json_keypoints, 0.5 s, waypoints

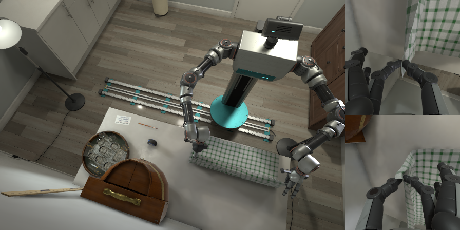R 779 -254 992, 38 0 -92, -92 0 -38, 0, tips 0 -9 145, 23 77 145, 0 7 148, -23 78 145. L 780 335 992, 38 0 -92, -92 1 -38, 0, tips 0 8 146, 23 -77 145, 0 -7 148, -23 -78 145. Base. Camera 1069 -283 2272, -37 -15 -92, -31 95 -3
{"right": {"points": [733.5, -253.6, 1103.2, 788.3, -254.2, 996.0, 769.8, -254.2, 988.4], "thumb": [0.0, -9.0, 145.4], "index": [23.0, 77.5, 145.4], "middle": [0.0, 7.2, 147.7], "ring": [-23.0, 77.5, 145.4]}, "left": {"points": [734.1, 334.8, 1103.3, 770.5, 335.0, 988.5, 789.0, 334.8, 996.1], "thumb": [0.0, 8.2, 145.6], "index": [23.0, -77.4, 145.0], "middle": [0.0, -6.5, 147.6], "ring": [-23.0, -77.7, 145.0]}, "base": [0.0, 0.0, 0.000]}

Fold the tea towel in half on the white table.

{"right": {"points": [732.6, -254.2, 1099.3, 786.5, -254.5, 991.7, 768.0, -254.5, 984.2], "thumb": [0.0, 19.0, 128.8], "index": [23.0, 77.4, 145.5], "middle": [0.0, -34.2, 117.9], "ring": [-23.0, 77.4, 145.4]}, "left": {"points": [733.3, 335.6, 1099.9, 768.7, 335.2, 984.8, 787.3, 335.0, 992.3], "thumb": [0.0, -20.1, 128.3], "index": [23.0, -78.0, 144.9], "middle": [0.0, 33.8, 117.2], "ring": [-23.0, -78.4, 145.0]}, "base": [0.0, 0.2, 0.000]}
